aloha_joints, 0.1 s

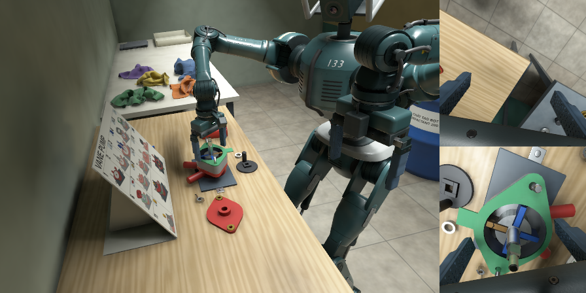R joints 110 34 -117 104 -77 72 -43, 447 -141 91, 0 0 -100, 96 29 0, 110. L joints -16 125 26 97 124 -92 21, 405 389 289, 0 0 -100, 0 100 0, 110. Torso joints 352. Base. Camera 850 689 624, -41 -77 -49, -86 50 -8
[-0.288, 2.176, 0.461, 1.694, 2.158, -1.599, 0.360, 1.00, 1.927, 0.592, -2.049, 1.815, -1.340, 1.249, -0.746, 1.00, 0.352, 0.000, 0.000, 0.000]

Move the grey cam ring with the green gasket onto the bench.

[-0.287, 2.176, 0.461, 1.694, 2.158, -1.599, 0.360, 1.00, 1.902, 0.588, -2.060, 1.813, -1.364, 1.228, -0.739, 1.00, 0.352, 0.000, 0.000, 0.000]
